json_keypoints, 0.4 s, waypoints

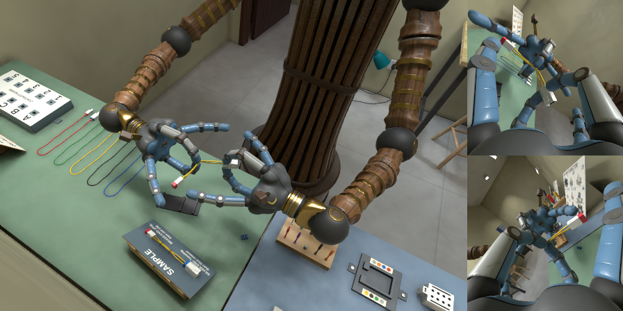R 809 -65 1021, 1 100 0, 1 0 -100, 0, tips 0 -8 162, 135 0 166, 2 9 162, -140 0 161. L 774 -19 1020, -7 -100 1, -1 1 100, 13, tips 0 16 160, 116 0 177, -2 -17 161, -116 0 177. Base. Camera 1151 198 1577, -57 -29 -77, -51 86 6
{"right": {"points": [807.2, -185.4, 1021.2, 808.7, -65.4, 1031.2, 808.8, -65.4, 1011.2], "thumb": [0.0, -8.2, 161.8], "index": [134.5, -0.2, 166.5], "middle": [1.5, 9.3, 161.9], "ring": [-139.6, -0.1, 160.7]}, "left": {"points": [782.0, 100.7, 1019.0, 773.8, -18.9, 1036.8, 774.2, -19.2, 1003.5], "thumb": [0.0, 15.7, 160.4], "index": [116.2, 0.0, 177.3], "middle": [-1.5, -17.2, 160.7], "ring": [-116.0, 0.0, 176.9]}, "base": [0.0, 0.0, 0.000]}

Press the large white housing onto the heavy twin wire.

{"right": {"points": [804.3, -176.7, 1020.2, 804.8, -56.7, 1030.2, 805.0, -56.7, 1010.2], "thumb": [0.0, -4.0, 159.3], "index": [134.1, -0.2, 166.9], "middle": [0.2, 1.0, 157.0], "ring": [-140.2, -0.1, 160.2]}, "left": {"points": [776.3, 105.2, 1019.2, 770.3, -14.6, 1030.5, 770.5, -14.8, 1010.0], "thumb": [0.0, 3.4, 151.5], "index": [116.4, 0.0, 176.6], "middle": [0.2, 4.0, 144.8], "ring": [-116.1, 0.0, 176.8]}}
